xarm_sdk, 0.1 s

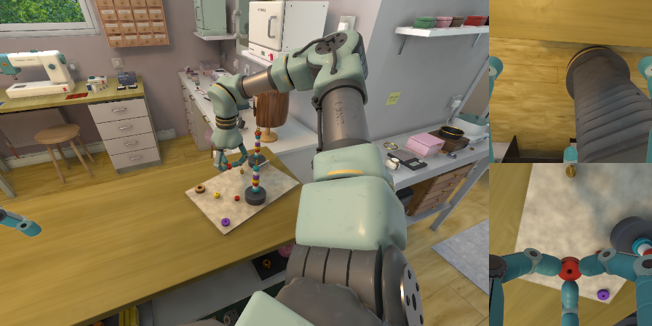R 433 -526 102, 1 0 -100, -91 42 -1, 20, tips 0 -19 132, 16 9 132, -16 9 132. L 452 8 263, 0 0 -100, 0 -100 0, 142, tips 0 82 147, 71 -41 147, -71 -41 147. Head -57 36. Camera 74 -76 534, 44 -68 -59, -83 -55 0
right.set_servo_cartesian([432.9, -526.1, 102.3, -179.5, 0.2, -114.7])
right.set_gripper_position(122)
right.move_thumb(0.0, -18.6, 131.9)
right.move_index(15.5, 8.9, 132.1)
right.move_middle(-16.0, 8.6, 132.0)
left.set_servo_cartesian([451.7, 7.7, 262.7, -179.9, 0.1, 0.0])
left.set_gripper_position(850)
left.move_thumb(0.0, 82.0, 146.6)
left.move_index(71.1, -41.0, 146.5)
left.move_middle(-71.1, -41.0, 146.5)
head.move(-56.6, 35.8)

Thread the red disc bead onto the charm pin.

right.set_servo_cartesian([387.9, -529.5, 149.6, -179.9, 0.1, -114.7])
right.set_gripper_position(35)
right.move_thumb(0.0, -15.2, 130.2)
right.move_index(10.2, 5.8, 128.8)
right.move_middle(-10.0, 5.7, 128.0)
left.set_servo_cartesian([452.0, 7.6, 262.6, -179.9, 0.1, 0.0])
